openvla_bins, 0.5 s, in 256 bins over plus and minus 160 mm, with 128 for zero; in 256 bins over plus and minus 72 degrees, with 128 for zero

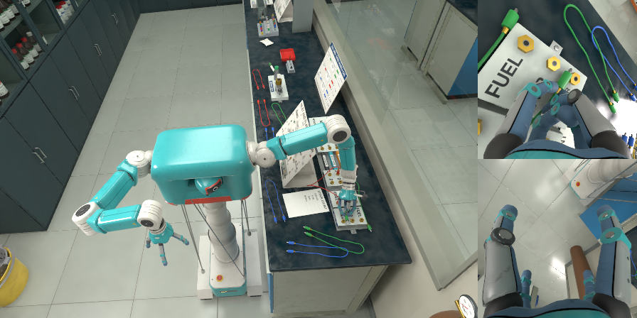R -266 318 1147, 8 66 74, 100 -8 -4, 126, tips 0 -73 123, 72 0 123, 0 72 123, -72 0 123. L 522 267 1495, -2 99 15, -14 15 -98, 0, tips 0 -17 97, 8 0 123, 0 16 71, -8 0 123. Base. Camera 2226, -8 -66 -74

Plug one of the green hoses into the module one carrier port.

128 128 128 128 128 128 255 128 128 128 128 128 128 128 128 128 128 128 128 126 115 114 128 128 128 0 128 128 128 128 128 128 128 128 128 128 128 128 128 128 128
